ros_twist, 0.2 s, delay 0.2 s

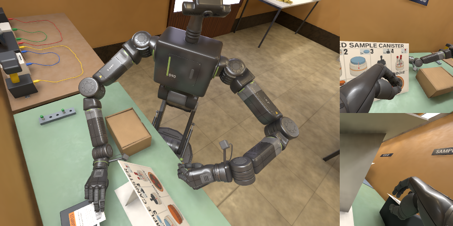R 664 -103 877, 76 37 -53, 47 23 85, 24, tips 15 27 124, 23 66 125, 6 66 126, -10 40 66, -21 39 60. L 457 139 1006, -40 -58 -71, -82 58 0, 0, tips 15 -42 124, 24 -51 126, 6 -50 125, -10 -41 60, -21 -40 55. Base. Camera 766 97 1648, -65 -10 -76, -31 94 14

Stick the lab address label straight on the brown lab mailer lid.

right_twist: {linear: {x: 0.000, y: -0.001, z: -0.004}, angular: {x: 0.00, y: 0.00, z: 0.00}}
right_gripper: {position: 0.024}
right_thumb: {thumb_x: 0.000, thumb_y: 0.000, thumb_z: 0.000}
right_index: {index_x: 0.000, index_y: 0.000, index_z: 0.000}
right_middle: {middle_x: 0.000, middle_y: 0.000, middle_z: 0.000}
right_ring: {ring_x: 0.000, ring_y: 0.000, ring_z: 0.000}
right_little: {little_x: 0.000, little_y: 0.000, little_z: 0.000}
left_twist: {linear: {x: 0.000, y: 0.000, z: 0.000}, angular: {x: 0.00, y: 0.00, z: 0.00}}
left_gripper: {position: 0.000}
left_thumb: {thumb_x: 0.000, thumb_y: 0.000, thumb_z: 0.000}
left_index: {index_x: 0.000, index_y: 0.000, index_z: 0.000}
left_middle: {middle_x: 0.000, middle_y: 0.000, middle_z: 0.000}
left_ring: {ring_x: 0.000, ring_y: 0.000, ring_z: 0.000}
left_little: {little_x: 0.000, little_y: 0.000, little_z: 0.000}
cmd_vel: {linear: {x: 0.000, y: 0.000}, angular: {z: 0.00}}
